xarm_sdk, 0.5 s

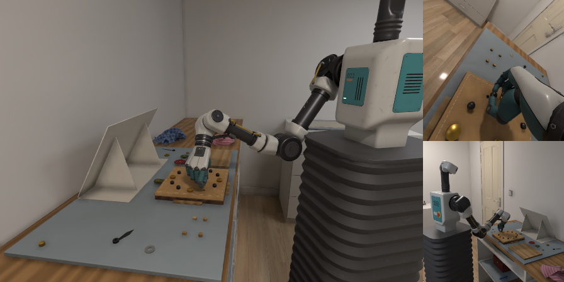R 526 -104 57, 0 0 -100, 43 90 0, 4, tips 18 33 106, 18 58 108, 7 45 63, -10 43 56, -22 42 51. Base. Camera 635 620 434, -18 -94 -28, -98 19 0
arm.set_servo_cartesian([526.3, -104.0, 57.2, 179.9, -0.2, 154.8])
arm.set_gripper_position(31)
arm.move_thumb(17.7, 33.0, 106.4)
arm.move_index(18.2, 58.4, 108.2)
arm.move_middle(6.6, 44.6, 62.6)
arm.move_ring(-10.0, 43.0, 55.6)
arm.move_little(-22.1, 41.6, 50.6)
base.move(0.0, 0.0, 0.0)

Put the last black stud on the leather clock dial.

arm.set_servo_cartesian([525.7, -103.0, 46.1, 179.9, -0.1, 154.8])
arm.set_gripper_position(0)
arm.move_thumb(17.8, 37.8, 103.9)
arm.move_index(19.3, 51.7, 105.4)
arm.move_middle(6.6, 44.1, 62.8)
arm.move_ring(-10.4, 42.3, 55.8)
arm.move_little(-21.8, 41.5, 50.5)
